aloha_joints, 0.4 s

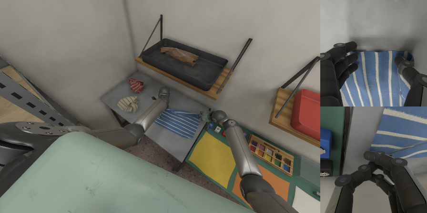R joints 25 10 -25 66 -32 -48 -45, 665 -96 40, 45 24 -86, -22 96 16, 0, tips 0 -3 143, 23 -7 142, 0 9 149, -23 -9 142. L joints 27 -2 -10 58 26 -88 146, 591 217 22, -6 7 -100, 95 -29 -8, 68, tips 0 49 145, 23 -38 147, 0 -37 146, -23 -38 147. Torso joints 838. Base. Head 23 54. Camera 122 28 814, 53 23 -82, 39 -92 0
[0.465, -0.031, -0.166, 1.017, 0.457, -1.543, 2.551, 0.54, 0.000, 0.049, 0.145, 0.023, -0.038, 0.147, 0.000, -0.037, 0.146, -0.023, -0.038, 0.147, 0.436, 0.183, -0.439, 1.150, -0.559, -0.834, -0.779, 0.00, 0.000, -0.003, 0.143, 0.023, -0.007, 0.142, 0.000, 0.009, 0.149, -0.023, -0.009, 0.142, 0.838, 0.000, 0.000, 0.000, 0.397, 0.950]

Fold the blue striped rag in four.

[0.498, -0.037, -0.167, 0.966, 0.452, -1.538, 2.558, 0.29, 0.000, 0.033, 0.145, 0.023, -0.019, 0.147, 0.000, -0.018, 0.147, -0.023, -0.019, 0.147, 0.436, 0.183, -0.439, 1.150, -0.559, -0.834, -0.779, 0.00, 0.000, 0.013, 0.134, 0.023, -0.007, 0.141, 0.000, -0.009, 0.140, -0.023, -0.009, 0.141, 0.838, 0.000, 0.000, 0.000, 0.395, 0.948]
